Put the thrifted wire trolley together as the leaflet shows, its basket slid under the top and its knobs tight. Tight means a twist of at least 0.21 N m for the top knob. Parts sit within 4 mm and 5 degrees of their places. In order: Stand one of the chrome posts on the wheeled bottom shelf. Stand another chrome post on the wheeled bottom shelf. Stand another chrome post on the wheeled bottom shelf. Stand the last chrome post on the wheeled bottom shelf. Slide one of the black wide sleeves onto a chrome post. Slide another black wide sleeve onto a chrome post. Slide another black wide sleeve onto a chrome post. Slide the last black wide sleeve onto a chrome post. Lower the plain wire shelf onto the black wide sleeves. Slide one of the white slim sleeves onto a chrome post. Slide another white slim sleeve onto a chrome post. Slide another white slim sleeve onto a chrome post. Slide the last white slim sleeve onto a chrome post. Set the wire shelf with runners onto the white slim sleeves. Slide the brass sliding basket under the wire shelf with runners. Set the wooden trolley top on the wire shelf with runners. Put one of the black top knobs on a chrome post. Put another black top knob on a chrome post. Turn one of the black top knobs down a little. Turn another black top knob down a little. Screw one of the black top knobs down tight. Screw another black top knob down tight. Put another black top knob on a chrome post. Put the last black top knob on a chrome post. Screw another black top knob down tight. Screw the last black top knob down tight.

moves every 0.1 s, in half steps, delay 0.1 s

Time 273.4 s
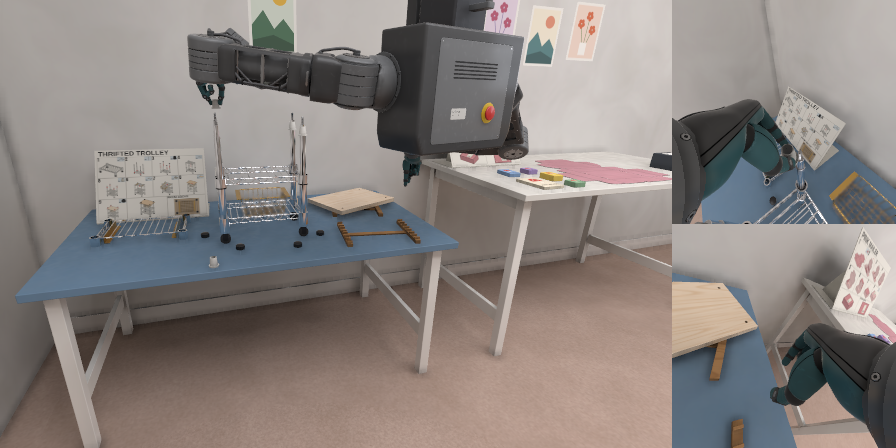C519 R573591633494600503540500592025t515519624i515575626m506544574r490540566e657544592 L393516598500590543600500500009t515471625i516440626m507455563r490456555e428487486

L487508527
L493502513500498500500
L498500505
hold
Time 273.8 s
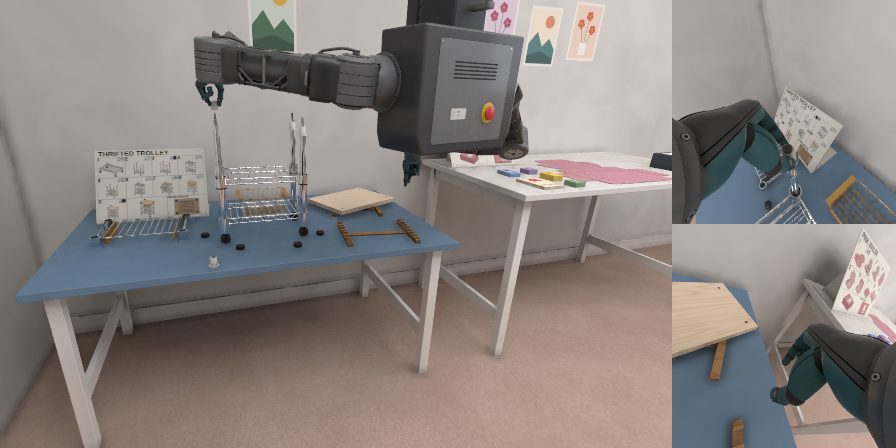C519 R573591633494600503540500592025t515519624i515575626m506544574r490540566e657544592 L391517603499591542600500501009t515471625i516440626m507455563r490456555e430487493

L500500500
hold
L500502500
L500508500e500496500
L500512500e500498496
L499512498501500497500e499500498
